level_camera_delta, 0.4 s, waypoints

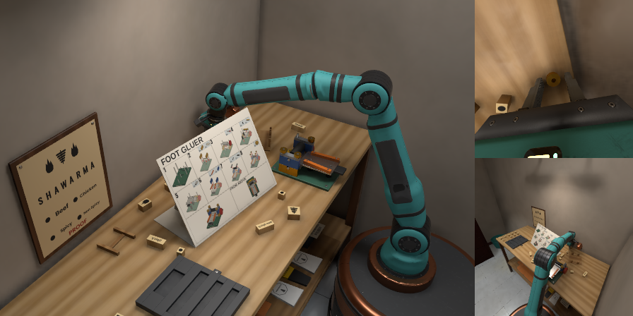R -87 1090 1628, -16 98 11, -79 -20 57, 42. Base. Camera 1110, 1 58 81, 100 -2 0

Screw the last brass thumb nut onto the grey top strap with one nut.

R500501500500500500474 B500500500
